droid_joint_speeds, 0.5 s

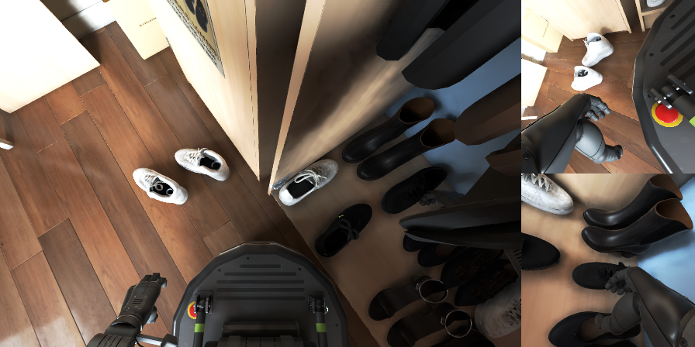R joints 7 51 1 72 68 -40 -30, 356 -554 126, -32 -5 -95, 94 9 -32, 53, tips 15 15 124, 20 82 125, 4 83 125, -13 85 122, -27 87 109. L joints -40 12 4 122 -1 -34 8, 113 287 170, -33 12 -94, -94 1 33, 63, tips 15 -8 124, 21 -86 125, 4 -86 125, -13 -86 122, -27 -88 110. Torso joints 6. Base. Head 0 46. Camera 312 -1 869, 23 0 -97, 0 -100 0

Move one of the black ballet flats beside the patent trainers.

[0.03, -0.05, 0.05, 0.02, -0.30, -0.21, 0.87, 0.38, 0.000, 0.000, 0.000, 0.000, 0.000, 0.000, 0.000, 0.000, 0.000, 0.000, 0.000, 0.000, 0.000, 0.000, 0.000, 0.00, 0.00, 0.00, 0.00, 0.00, 0.00, 0.00, 0.34, 0.000, 0.000, 0.000, 0.000, 0.000, 0.000, 0.000, 0.000, 0.000, 0.000, 0.000, 0.000, 0.000, 0.000, 0.000, 0.000, 0.000, 0.000, 0.000, 0.00, 0.00]
